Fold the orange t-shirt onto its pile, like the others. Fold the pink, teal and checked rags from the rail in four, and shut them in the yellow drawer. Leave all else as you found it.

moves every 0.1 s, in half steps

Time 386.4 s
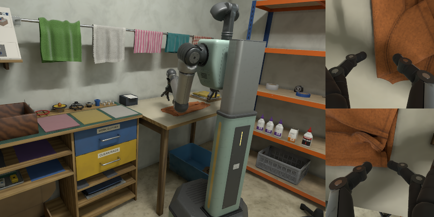C517 R612614721471594518552500586027t500477645i523599632m500521646r477603629e631597630 L526611682507597523559514420047t500533645i523397629m500469647r477398630e538595590

Ri500503498 Lt500499500i500500501m500501500r500500499
Lr500499499
Ri500504496
R500498500i500502498
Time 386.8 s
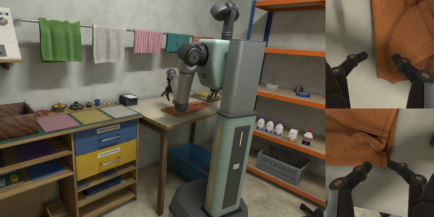C517 R612614722471594518552500586027t500477645i523602630m500521646r477603629e631597630 L526611682507597523559514420044t500532645i523398630m500470647r477397629e538595590

Li500499499
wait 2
R498498499 L499498497i500498498
R494498499 L496498496 B500500498
R487498498500498500500 L490500493500498500500 B500500494
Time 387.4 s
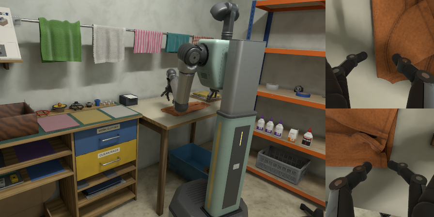C517 R611614722471594518552500585027t500477645i523602629m500521646r477603629e630597631 L526611682507597523559514420045t500532645i523399631m500470647r477397629e538595590

R480498499500496500500 L484500487500496500500 B500500490
R473498500500494500500 L481498484500494500500 B500500488
R467498500500494500500 L476498480500494500500 B500500485
R462498500500492500500 L473498478500492500500 B500500482
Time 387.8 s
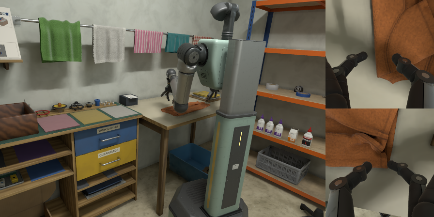C517 R611614722471594518552500586027t500477645i523602629m500521646r477603629e631597631 L526611682507597523559514420045t500532645i523399631m500470647r477397629e537596590

R458498501500492500500 L469498477500492500500 B500500480
R456498500502492501500 L467498475500492500500 B500500479
R454498500502492501500 L467498475500492500500 B500500479
R452498500500490500500 L467500474500490500500 B500500478
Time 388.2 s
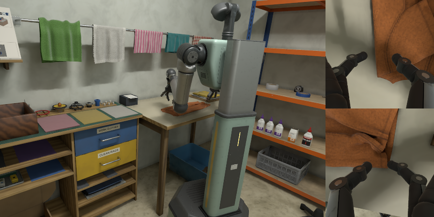C517 R611614722471594518552500586027t500477645i523602629m500521646r477603629e632596630 L526611682508597523559514420045t500532645i523399631m500470647r477397629e537597590

R454498502500490500500 L467500474500490500500 B500500478
R457498501499492502500 L468498476500492500500 B500500479
R460498501499494502500 L472498478500494500500 B500500481
R462498500500492500500 L473498479500494500500 B500500482
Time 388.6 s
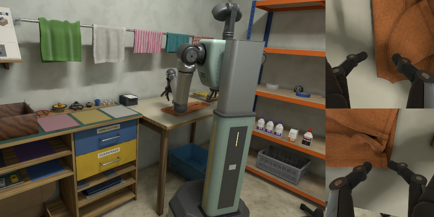C517 R611614722470594517552500586027t500477645i523602629m500521646r477603629e633595630 L526611682508597523559514421045t500532645i523399631m500470647r477397629e537598591

R469498499 L476498482499494502500 B500500485
R475498499502496501500 L483498487499494502500 B500500488
R484498499502496501500 L486498490500496500500 B500500491
R490498499 L492498492 B500500494
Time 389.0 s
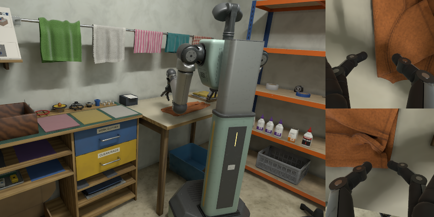C517 R611614722471594518552500586027t500477645i523602629m500521646r477603629e634594629 L526611682507597523559514420045t500532645i523399631m500470647r477397629e536598591

hold
L501500498
hold
hold
L501498498
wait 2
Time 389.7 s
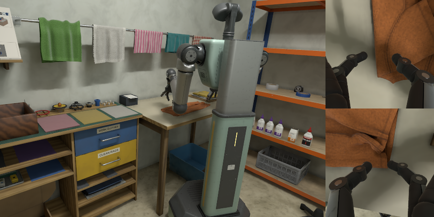C517 R611614722471594518552500585027t500477645i523602629m500521646r477603629e634594629 L526611682508597523559514420045t500532645i523399631m500470647r477397629e536598591

L511500511500506500500m500501500
L522500527500514500500t500498500i500498498m500502500
L533500540500522500500t500497499i500499499m500504499r500501501
L539500548500526500500t500493499i500501501m500510498r500504504
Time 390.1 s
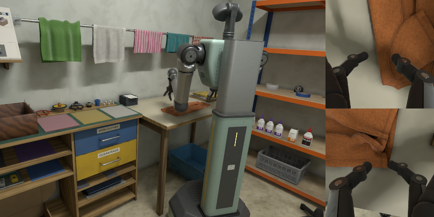C517 R611614722471594518552500585027t500477645i523602629m500521646r477603629e634594629 L531612689510597521549513414040t500530645i523400631m500472646r477398629e538597596

L540500550502526501500t500499500i500498498m500501500r500499500
L542500551502526499500t500496500i500499499m500505500r500501501
L540500550501526498500t500500501i500497497m500498501r500499499
L542500553500528500500m500500501r500499499
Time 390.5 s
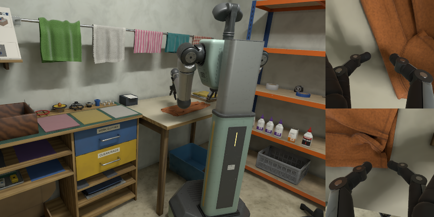C517 R611614722471594518552500585027t500477645i523602629m500521646r477603629e634594629 L540612700515597519530513406034t500527645i523400632m500476646r477399631e544593606

L540500550502528501500t500498500i500497497m500502500e508478548
L538500545502524501500t500499500i500496496m500500501r500498498e500478546
L522500527502514501500m500499500e496484530
Li500497498m500499500e494492515
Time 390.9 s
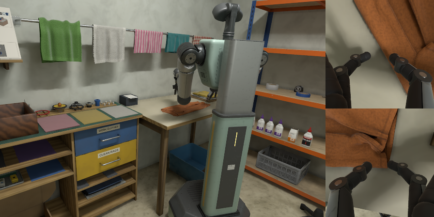C517 R611614722471594518552500585027t500477645i523602629m500521646r477603629e634594629 L547613709517597517516514402034t500527645i523400632m500475647r477400631e544589615

L501498498t500499500m500501500
L511498513501508498500i500497497m500501500r500497497
L528500536501518498500i500499499
L526500534500518500500t500499500i500499499e509476537
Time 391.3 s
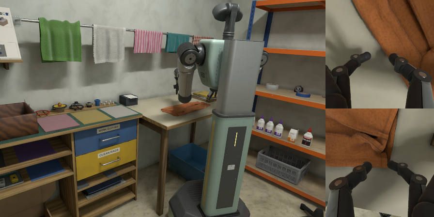C517 R611614722471594518552500585027t500477645i523602629m500521646r477603629e634594629 L551613714519597516508514401032t500526645i523398629m500476647r477400631e546587619

L513500514e494486521
Le490496508
L505496503502504501500t500499500m500502500r500498498
L519498522500512500500t500495499i500502502m500508498r500499499
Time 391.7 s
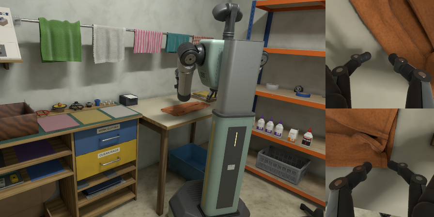C517 R611614722471594518552500585027t500477645i523602629m500521646r477603629e634594629 L552613716519597515503515401030t500525645i523397629m500477647r477400632e545585622

L525500529500514500500t500499500i500500501m500501500r500496496
L514500518500508500500r500496496e504480524
Le494488515
L501496498r500497498
